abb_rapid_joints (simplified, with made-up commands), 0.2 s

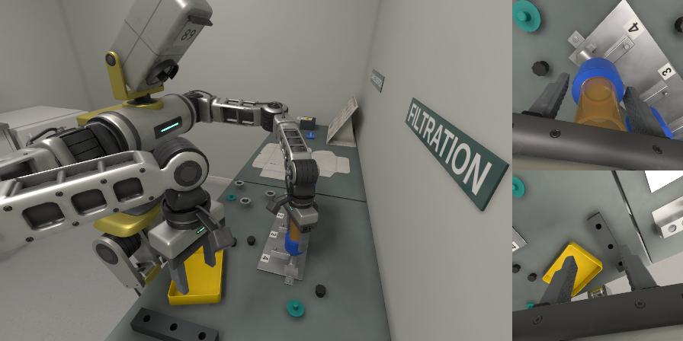R joints 112 72 -102 123 -80 94 65, 351 -290 243, 0 0 -100, -25 -97 0, 55. L joints 89 6 -102 71 -87 78 -81, 487 -11 115, 0 0 -100, -56 83 0, 70. Torso joints 418. Base. Camera 534 -532 594, -27 84 -46, 95 31 1
T_ROB_R: MoveAbsJ [112.2,72.1,-102.2,123.3,-79.6,93.8,65.5], v10, fine, tool0;
T_ROB_R: g_MoveTo 55.1;
T_ROB_L: MoveAbsJ [88.9,6.5,-101.9,71.4,-87.2,78.1,-81.2], v10, fine, tool0;
T_ROB_L: g_MoveTo 69.6;
Set_torso [417.7];
Set_base [0.0,0.0,0.0];

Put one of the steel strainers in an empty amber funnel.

T_ROB_R: MoveAbsJ [112.3,72.2,-102.2,123.3,-79.6,93.8,65.5], v10, fine, tool0;
T_ROB_L: MoveAbsJ [90.6,7.1,-101.0,72.8,-86.3,79.6,-82.2], v100, fine, tool0;
